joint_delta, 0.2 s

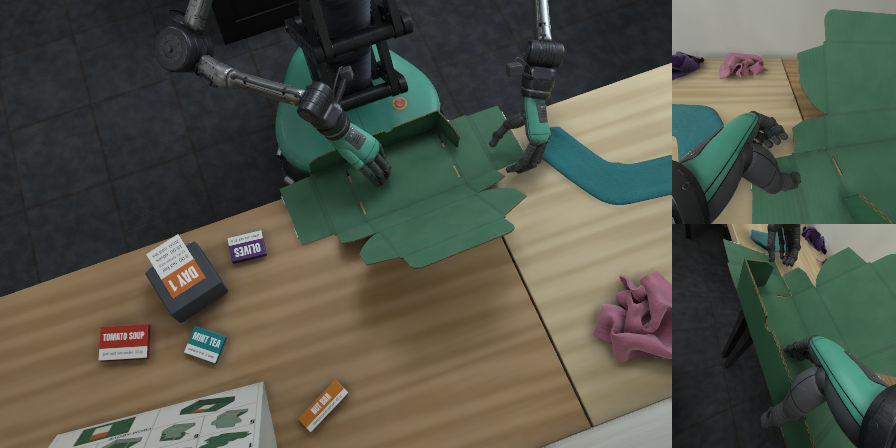R joints 35 45 -40 111 51 -68 2, 476 -131 821, -5 -5 -100, 73 68 -7, 96, tips 15 -10 123, 21 104 125, 4 106 125, -13 107 122, -28 104 102. L joints 29 38 -26 97 50 -48 45, 586 154 841, 9 -63 -77, -99 -15 0, 54, tips 15 -12 124, 21 -80 126, 4 -80 125, -12 -81 122, -28 -83 109. Torso joints 243. Base. Camera 1093 -338 2180, -34 7 -94, 34 94 -5

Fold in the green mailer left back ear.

R508492488481507476495489t500500501i500502500m501482503r500500500l500500500 L530454477439494520480499t500499500i500500500m500500500r500500500l500500500 B500500500
